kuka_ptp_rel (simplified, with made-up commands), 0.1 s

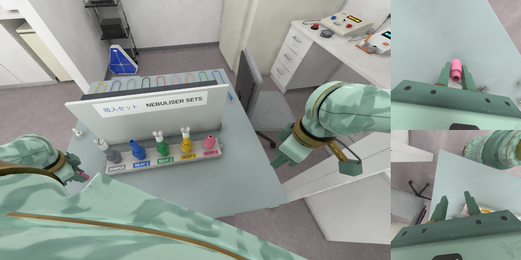R joints 105 39 -108 126 116 -90 52, 353 -142 231, 1 0 -100, -87 50 0, 40. L joints 102 126 -138 126 78 -71 0, 128 489 64, 0 1 -100, 49 87 1, 25. Torso joints 410. Base. Head 20 55. Camera 110 25 616, 54 20 -82, 34 -94 0

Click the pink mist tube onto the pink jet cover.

R: PTP_REL {A1 -0.44, A2 -0.04, A3 -0.12, A4 -0.10, A5 -0.50, A6 0.18, A7 -0.05}
L: PTP_REL {A1 -0.90, A2 -1.45, A3 4.07, A4 1.08, A5 3.73, A6 -2.97, A7 1.06}
L: GRIP(15.6)
SET_torso({t1 2.6})
